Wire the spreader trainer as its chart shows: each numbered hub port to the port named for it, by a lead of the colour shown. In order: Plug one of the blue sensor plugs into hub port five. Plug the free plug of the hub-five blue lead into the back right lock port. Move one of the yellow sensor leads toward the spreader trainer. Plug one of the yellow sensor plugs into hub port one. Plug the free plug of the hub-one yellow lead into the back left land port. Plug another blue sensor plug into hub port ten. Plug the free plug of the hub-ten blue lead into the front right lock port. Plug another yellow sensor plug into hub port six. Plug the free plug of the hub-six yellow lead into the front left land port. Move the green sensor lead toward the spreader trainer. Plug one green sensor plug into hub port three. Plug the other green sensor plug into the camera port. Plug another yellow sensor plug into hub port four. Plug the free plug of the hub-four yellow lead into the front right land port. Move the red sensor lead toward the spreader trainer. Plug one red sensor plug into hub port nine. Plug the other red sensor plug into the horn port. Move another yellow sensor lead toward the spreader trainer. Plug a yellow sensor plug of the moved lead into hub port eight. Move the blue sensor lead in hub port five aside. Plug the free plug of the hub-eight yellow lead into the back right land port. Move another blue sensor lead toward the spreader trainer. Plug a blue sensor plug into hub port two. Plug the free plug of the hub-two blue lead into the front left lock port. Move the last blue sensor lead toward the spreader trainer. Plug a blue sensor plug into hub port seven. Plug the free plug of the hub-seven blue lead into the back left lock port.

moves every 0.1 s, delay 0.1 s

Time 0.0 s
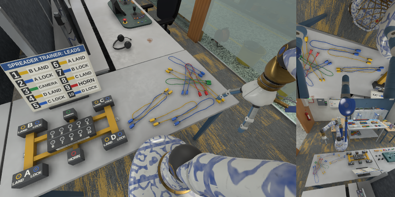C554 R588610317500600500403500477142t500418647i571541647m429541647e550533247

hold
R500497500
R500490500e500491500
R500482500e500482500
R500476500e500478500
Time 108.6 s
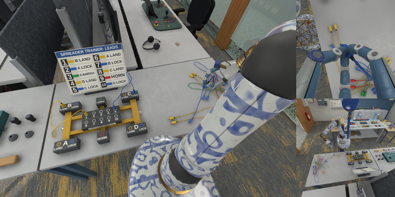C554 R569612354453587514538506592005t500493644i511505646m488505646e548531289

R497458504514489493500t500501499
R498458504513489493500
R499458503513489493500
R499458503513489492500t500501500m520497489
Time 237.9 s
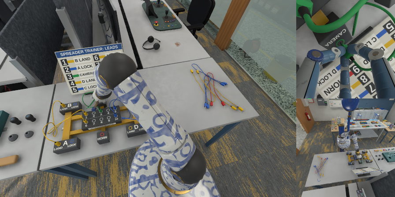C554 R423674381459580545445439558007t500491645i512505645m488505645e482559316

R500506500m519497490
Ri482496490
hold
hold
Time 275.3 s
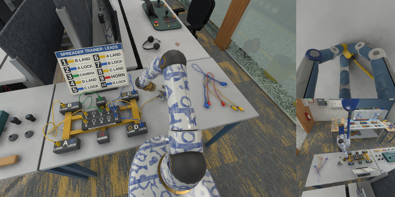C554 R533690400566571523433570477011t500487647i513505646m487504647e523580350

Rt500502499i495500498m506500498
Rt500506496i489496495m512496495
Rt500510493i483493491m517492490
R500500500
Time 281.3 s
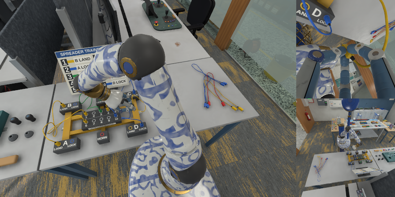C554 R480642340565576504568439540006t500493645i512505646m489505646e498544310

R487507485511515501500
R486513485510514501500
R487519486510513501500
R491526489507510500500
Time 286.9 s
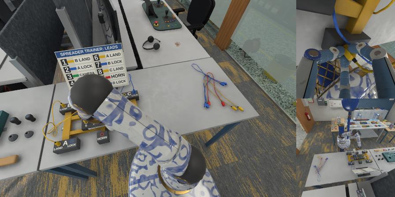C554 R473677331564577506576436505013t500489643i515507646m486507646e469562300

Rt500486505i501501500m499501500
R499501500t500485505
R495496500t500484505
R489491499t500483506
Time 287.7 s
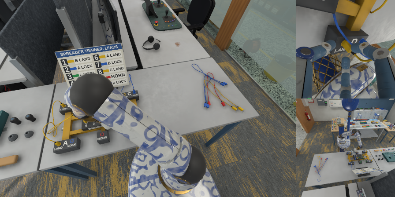C554 R469672330564577506577436505031t500469649i517510646m483510646e470559298

R491459500
R492455500
R493456500t500502499
R494460499t500501500
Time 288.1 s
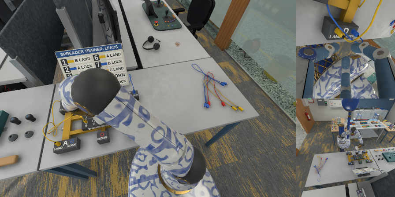C554 R465655330563577506577436505025t500479647i517510646m483510646e476552295

R495468500
R497477500
R498487500
hold
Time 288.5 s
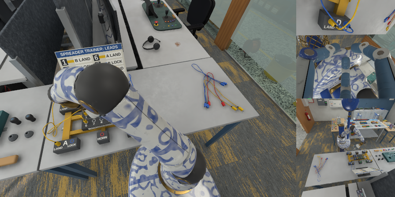C554 R462641330563577506577436505024t500480646i517510646m483510646e480547292

hold
hold
Rt500497501i503501501m498501501
Rt500482505i515508505m485508505
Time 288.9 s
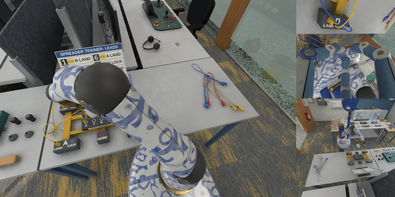C554 R462640330564577506577436505025t500480647i517510646m483510646e480547292

Rt500464505i535520505m465520505
Rt500448500i544525501m455525501
Rt500456495i539523495m461522495
Rt500475495
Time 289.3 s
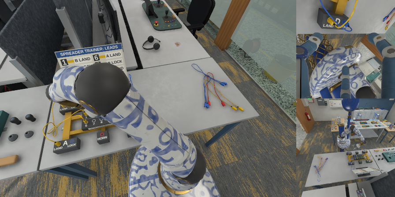C554 R462640330564577506577436505112t500434651i555532652m445532652e480547292

Rt500490497i511506496
hold
hold
R501500502t500501500i499500500m501500500
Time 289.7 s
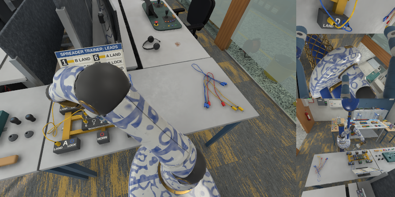C554 R462640330564577506577436505142t500418647i571541647m430540647e480547292

R505501508500500502500t500510500i495497500m505497500
R510502516500500503500t500512500i490494500m510494500
R518503527499500506500t500511500i490494500m510495500
R524504537499500508500t500508499i491495499m509495499
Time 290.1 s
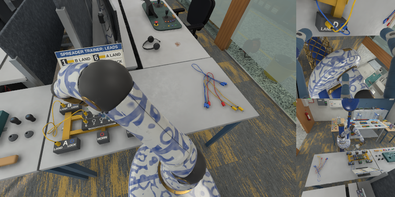C554 R465641335562579505579438505129t500428647i563536647m437536647e482546293

R527504543499499509500t500506500i491495500m509495500
R529505546499499510500t500505500i490495500m510494500
R529505546500500511500t500505500i490494500m510494500
R530505546500500511500t500507500i490494500m510494500
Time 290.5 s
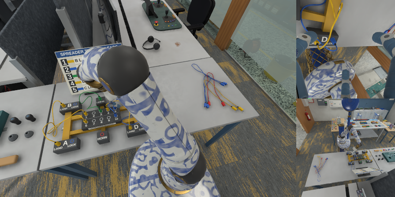C554 R477643353550586504586450506106t500436647i551530647m449530647e489544300

R530505547500499510500t500508500i490494500m510494500
R530505548500499511500t500508499i490494498m510494497
R529505547499500511500t500508500i490494494m510494494
R529505546499500510500t500508500i490494490m510494490
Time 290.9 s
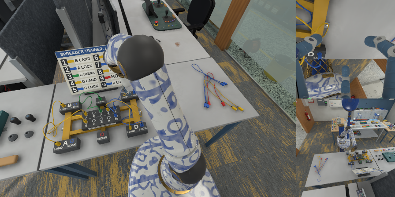C554 R489646373536593503593464507080t500446647i539522646m461522645e497544309

R529505547500499510500t500509500i489494488m511494489
R530505547500499511500t500511495i490494492m510494492
R530506547500500511500t500512491i490495496m509495496
R530506546500500511500t500511488i491495499m508495499e527518532
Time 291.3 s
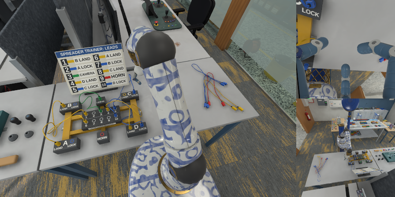C554 R502648394522598501597478508051t500458644i526515634m475515634e505548322

R529506546500500511500t500512490i495497499m505497499e529521532
R529505545500500510500t500509494i496497499m505497499e528525532
R524505538500500509500t500507498
R518504530500500507500t500505500i498499500m502499500
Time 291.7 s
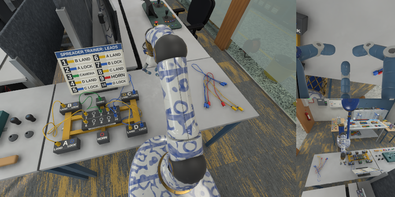C554 R514651413507600500599493508031t500472632i519511633m482510632e516558336

R513503522501500505500t500505500
R509502515501500504500t500503500
R505501508t500503499i497498498m504498498
Rt500502500i499500500m501500500
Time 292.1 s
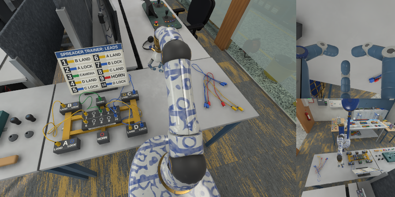C554 R519652421500600500600500508026t500477633i517510633m483510633e523567343

Rt500502499i497499499m502499499
Rt500502501i501501501m498501501
hold
B500497500
B500491500
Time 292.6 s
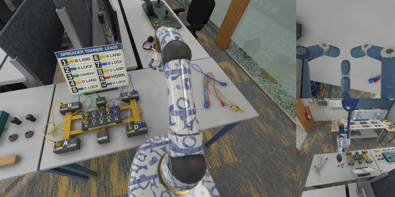C554 R519652422500600500600500508022t500480633i516510632m484510632e523567343

B500484500
B500477500
B500470500
B500464500
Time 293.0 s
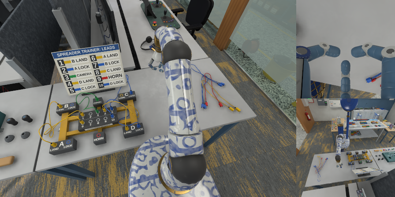C554 R519652422500600500600500508023t500481633i517510633m483510633e523567343

B500459500
B500454500
B500450500
B500446500
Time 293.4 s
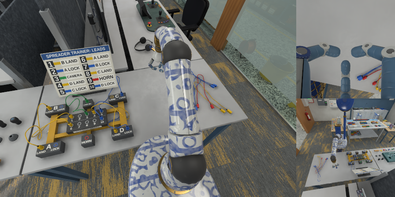C554 R519652422500600500600500508023t500481633i517510633m483510633e523567343

B500442500
B500440500
B500438500
B501438500
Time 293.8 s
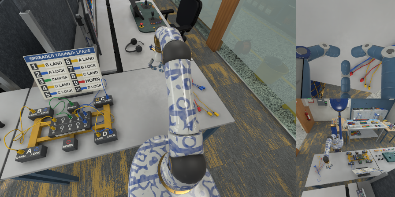C554 R519652422500600500600500508023t500481633i517510633m483510633e523567343

B501437500
B500438499
B500440499
B500442500
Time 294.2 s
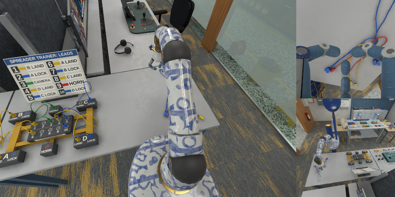C554 R519652422500600500600500508023t500481633i517510633m483510633e523567343

B500445500
B500448500
B500452500
B500458500
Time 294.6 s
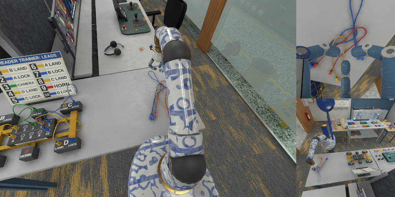C554 R519652422500600500600500508023t500481633i517510633m483510633e523567343

B500463500
B500469500
B500476500
B500482500
